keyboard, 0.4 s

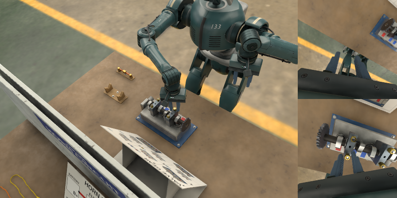R -19 999 777, 0 100 0, -98 0 20, 22. L 258 828 747, -2 100 0, -91 -2 41, 40. Base. Camera 1141, -11 76 64, 99 14 0

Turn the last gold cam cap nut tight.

R> x22
